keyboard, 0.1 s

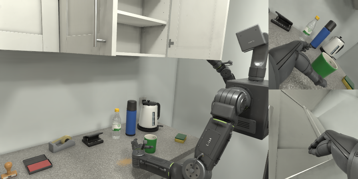R 457 -34 1239, -86 -20 -46, -17 -74 65, 0, tips 12 34 105, 18 42 105, 3 41 105, -10 42 103, -24 44 92. L 85 520 1041, 63 15 76, 77 0 -64, 81, tips 13 20 98, 18 -98 99, 3 -99 100, -10 -99 97, -23 -95 81. Camera 599, 1 18 98, 100 -5 0

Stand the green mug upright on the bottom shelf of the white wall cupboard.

L> d6 f3 w8 index 0 2 1 middle 0 2 2
